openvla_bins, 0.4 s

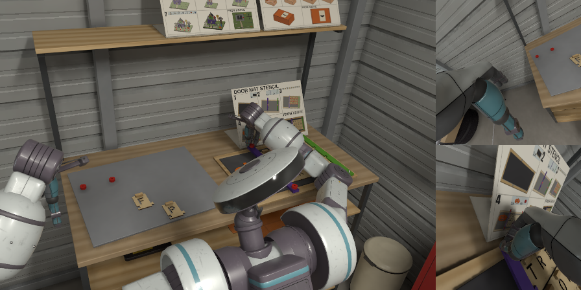R 164 -8 1877, -6 84 54, 40 -47 78, 0, tips 34 54 149, 30 69 153, 5 74 154. L -470 169 1042, -6 85 52, 65 43 -62, 119, tips 21 14 152, 30 -130 154, 6 -130 154. Base. Camera 1021, 6 -85 -53

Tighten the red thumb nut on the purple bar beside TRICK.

131 128 127 126 129 128 58 127 101 136 129 148 133 127 142 131 128 128 128 128 128 128 255 128 128 128 128 128 128 128 128 128 128 128 128
